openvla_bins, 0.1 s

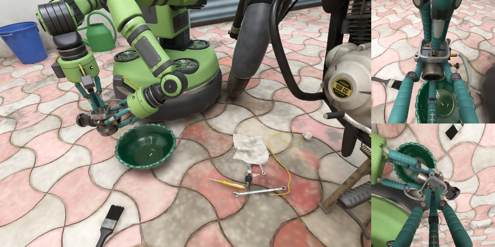R -260 -59 597, 10 76 65, -44 62 -65, 11. L -222 -14 634, -84 41 37, -26 -89 39, 46. Camera 631, -7 -75 -65

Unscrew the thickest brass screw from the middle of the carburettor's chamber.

128 128 128 131 160 155 52 128 128 128 128 128 128 91
